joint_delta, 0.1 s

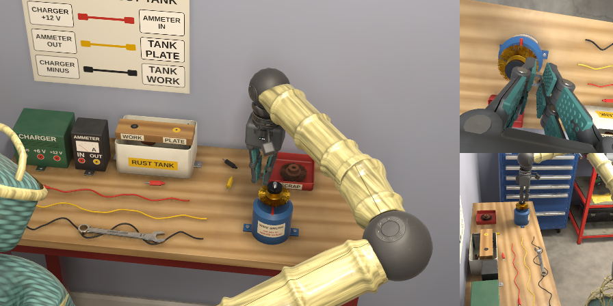R joints 139 58 52 107 -65 -89 -137, 672 -359 974, 0 1 -100, 4 100 1, 13. Torso joints 433. Camera -654 -541 2111, 76 15 -63, 22 -98 3

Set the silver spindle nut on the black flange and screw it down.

R479519526482481478276487 T499
